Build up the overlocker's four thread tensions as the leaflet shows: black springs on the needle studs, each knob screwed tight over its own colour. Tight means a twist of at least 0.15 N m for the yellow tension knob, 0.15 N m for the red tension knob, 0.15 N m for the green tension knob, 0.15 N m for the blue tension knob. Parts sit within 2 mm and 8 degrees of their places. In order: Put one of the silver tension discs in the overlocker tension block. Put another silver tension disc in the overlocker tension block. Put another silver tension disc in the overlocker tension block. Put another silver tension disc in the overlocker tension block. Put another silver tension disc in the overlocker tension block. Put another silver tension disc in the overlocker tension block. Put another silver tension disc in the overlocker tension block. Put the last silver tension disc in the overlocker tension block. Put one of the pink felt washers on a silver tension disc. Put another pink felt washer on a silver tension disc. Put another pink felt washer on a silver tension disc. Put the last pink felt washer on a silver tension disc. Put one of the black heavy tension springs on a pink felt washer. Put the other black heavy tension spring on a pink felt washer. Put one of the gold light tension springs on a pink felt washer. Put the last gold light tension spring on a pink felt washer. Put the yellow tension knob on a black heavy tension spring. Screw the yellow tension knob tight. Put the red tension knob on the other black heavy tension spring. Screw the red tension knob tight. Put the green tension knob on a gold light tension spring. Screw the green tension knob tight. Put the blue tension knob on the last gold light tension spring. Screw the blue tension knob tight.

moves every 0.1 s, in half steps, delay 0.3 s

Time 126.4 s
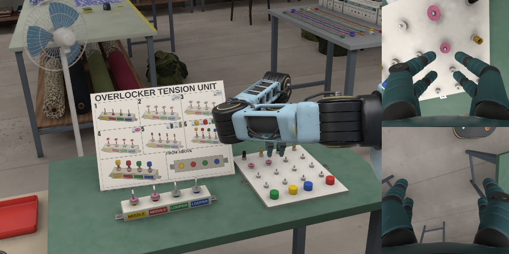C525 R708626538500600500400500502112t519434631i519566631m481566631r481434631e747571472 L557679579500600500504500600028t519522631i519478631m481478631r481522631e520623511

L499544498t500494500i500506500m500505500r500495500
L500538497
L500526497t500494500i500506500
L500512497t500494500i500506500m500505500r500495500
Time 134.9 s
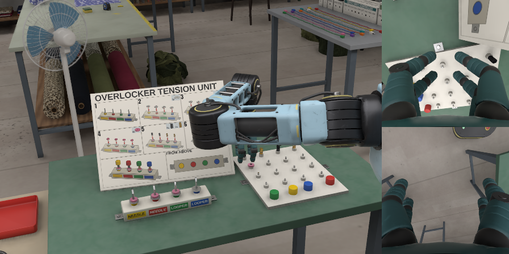C525 R708626538500600500400500502112t519434631i519566631m481566631r481434631e747571472 L536675565500600500497500600027t519522631i519478631m481478631r481521631e508616494

L513512530
hold
hold
L498498497501500502500
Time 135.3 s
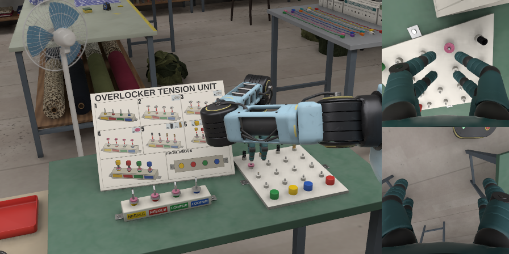C525 R708626538500600500400500502112t519434631i519566631m481566631r481434631e747571472 L543680575500600499504501600027t519522631i519478631m481478631r481521631e514620504

hold
hold
hold
hold
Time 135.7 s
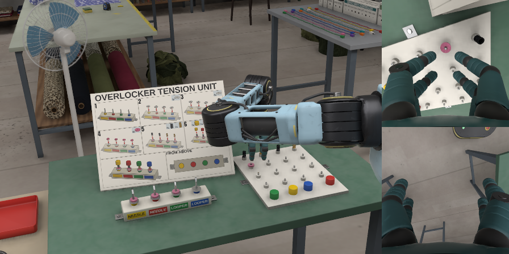C525 R708626537500600500400500502112t519434631i519566631m481566631r481434631e747571472 L543680575500600500504500600027t519522631i519478631m481478631r481521631e514620504

hold
L499500498
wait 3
L500512497
L500526497
L500540497
